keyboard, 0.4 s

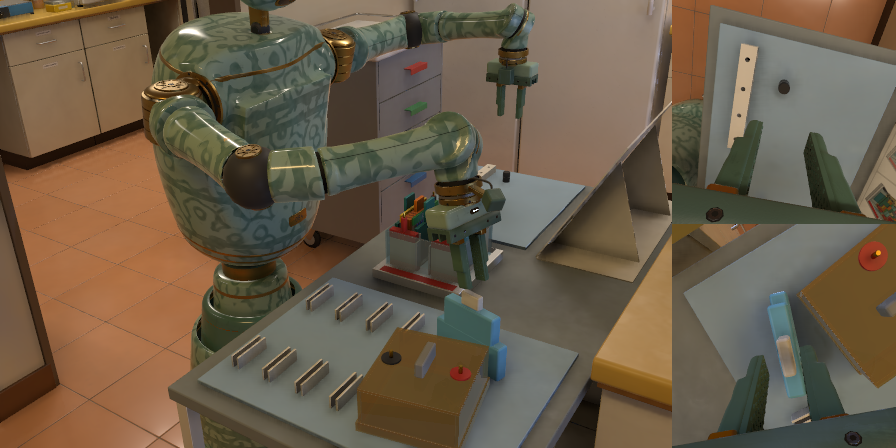R 183 559 964, 15 97 -19, -78 0 -63, 27. L 395 535 1703, 0 100 0, 81 0 -58, 36. Base. Camera 725, -2 43 90, 100 5 0

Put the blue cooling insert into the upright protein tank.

R> a1 f31
